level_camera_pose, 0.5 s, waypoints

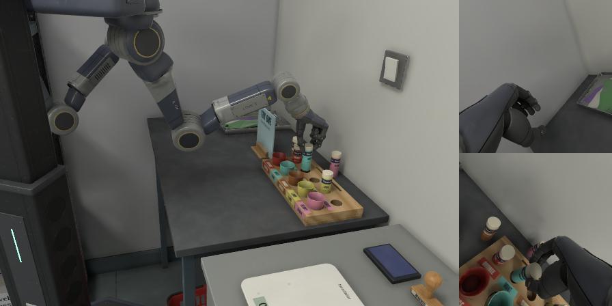R 259 474 1033, 3 100 -5, 88 0 47, 24, tips 14 27 125, 24 66 125, 6 65 125, -10 43 56, -22 42 51. L -249 339 1373, 31 89 34, -20 41 -89, 28, tips 15 -25 125, 21 -68 126, 4 -68 125, -12 -69 121, -27 -71 109. Base. Camera 1451, 1 44 90, 100 -3 0
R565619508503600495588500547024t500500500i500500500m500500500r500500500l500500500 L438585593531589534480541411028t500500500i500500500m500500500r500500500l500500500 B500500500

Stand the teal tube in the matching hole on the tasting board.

R564620508503600495588500547009t501511497i499495499m501495498l501500500 Lt499501500
